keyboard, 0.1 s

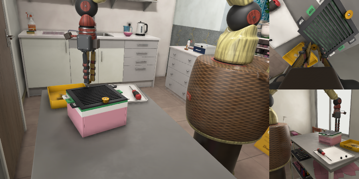R -178 268 767, 0 100 0, -13 0 -99, 25. Camera 434, 3 37 93, 100 -7 0

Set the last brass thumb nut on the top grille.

> f2 x2
